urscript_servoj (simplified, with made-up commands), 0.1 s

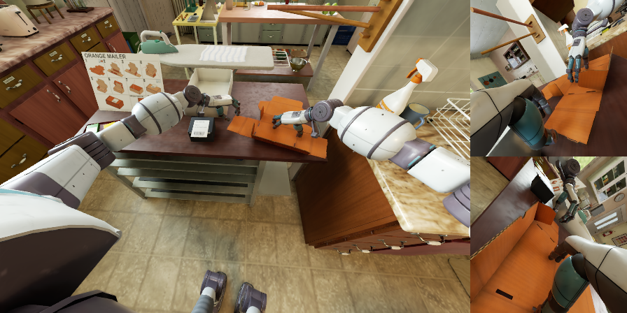R joints 88 35 -82 81 82 -39 -45, 832 -54 21, 33 -3 -94, 19 98 3, 119, tips 22 -13 151, 30 124 155, 6 130 155. L joints 63 47 -47 79 104 -38 -50, 830 253 40, 25 -33 -91, -61 68 -41, 37, tips 21 -29 153, 30 -86 154, 6 -87 154. Torso joints 490. Base. Head 18 55. Camera 173 23 625, 55 18 -82, 31 -95 0
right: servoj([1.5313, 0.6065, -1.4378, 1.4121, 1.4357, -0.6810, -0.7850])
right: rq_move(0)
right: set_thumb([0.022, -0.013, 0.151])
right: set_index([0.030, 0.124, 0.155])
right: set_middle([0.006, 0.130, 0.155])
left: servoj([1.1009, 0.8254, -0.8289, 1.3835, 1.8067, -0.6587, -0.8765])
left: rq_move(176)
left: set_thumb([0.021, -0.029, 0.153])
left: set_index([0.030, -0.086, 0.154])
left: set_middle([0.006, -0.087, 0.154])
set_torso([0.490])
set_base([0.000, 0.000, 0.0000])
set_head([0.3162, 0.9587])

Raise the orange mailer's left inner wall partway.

right: servoj([1.5133, 0.5925, -1.4418, 1.3740, 1.4613, -0.6780, -0.8421])
right: rq_move(29)
right: set_thumb([0.026, -0.009, 0.152])
right: set_index([0.035, 0.112, 0.158])
left: servoj([1.1102, 0.8180, -0.8315, 1.3707, 1.8049, -0.6659, -0.8770])
left: rq_move(175)
left: set_index([0.030, -0.087, 0.154])
set_torso([0.488])
